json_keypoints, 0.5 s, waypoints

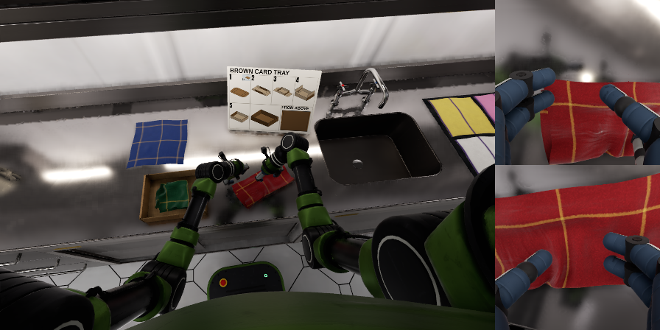R 505 -158 60, 11 5 -99, 37 -93 -1, 46, tips 0 -32 145, 12 31 147, -12 31 146. L 524 -25 66, 23 -10 -97, 36 -92 18, 40, tips 0 29 145, 12 -28 146, -12 -29 147. Base. Camera 98 -10 928, 48 -7 -88, -15 -99 0
{"right": {"points": [492.0, -164.7, 179.2, 493.1, -127.6, 60.4, 517.4, -189.2, 59.8], "thumb": [0.0, -32.0, 145.3], "index": [11.5, 31.1, 146.8], "middle": [-11.5, 31.4, 146.4]}, "left": {"points": [495.6, -12.6, 181.6, 534.5, -52.5, 71.1, 512.9, 2.8, 60.0], "thumb": [0.0, 29.2, 145.4], "index": [11.5, -27.9, 146.5], "middle": [-11.5, -28.7, 147.0]}, "base": [0.0, 0.0, 0.000]}

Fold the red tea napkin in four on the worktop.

{"right": {"points": [467.7, -139.5, 161.6, 460.7, -109.3, 41.1, 483.2, -171.6, 42.3], "thumb": [0.0, -32.1, 145.2], "index": [11.5, 31.3, 146.8], "middle": [-11.5, 31.8, 146.4]}, "left": {"points": [526.4, 1.4, 195.1, 551.1, -51.3, 85.9, 530.5, 3.7, 71.4], "thumb": [0.0, 29.5, 145.1], "index": [11.5, -28.0, 146.4], "middle": [-11.5, -28.3, 146.9]}, "base": [0.0, -0.1, 0.000]}
